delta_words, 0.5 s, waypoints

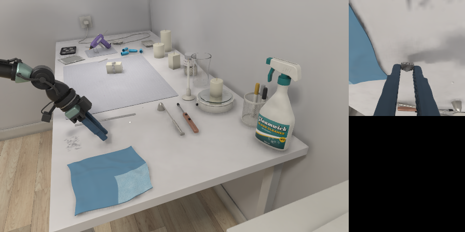R -245 469 654, 49 87 9, -18 0 98, 19. Camera 508, -2 53 85, 100 3 0

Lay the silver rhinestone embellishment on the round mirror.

R right 82 up 33 away 53 ccw 4 close 19
